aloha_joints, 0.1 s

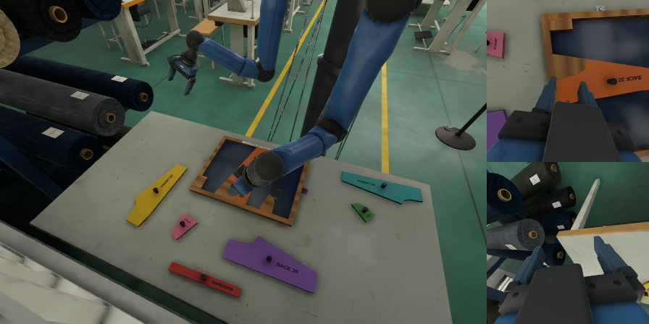R joints 30 -4 126 0 -92 125, 437 -422 128, 43 -25 -87, -33 85 -41, 94. L joints 11 4 105 31 -102 -73, 484 180 67, 17 -47 -86, -94 -33 0, 42. Torso joints 706. Base. Camera 680 545 684, -34 -55 -76, -85 53 -1
[0.190, 0.069, 1.836, 0.535, -1.787, -1.270, 0.44, 0.522, -0.071, 2.197, -0.003, -1.604, 2.179, 1.00, 0.706, 0.000, 0.000, 0.000]

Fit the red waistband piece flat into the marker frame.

[0.244, 0.154, 1.727, 0.531, -1.736, -1.241, 0.44, 0.522, -0.071, 2.197, -0.003, -1.605, 2.179, 1.00, 0.706, 0.000, 0.000, 0.000]
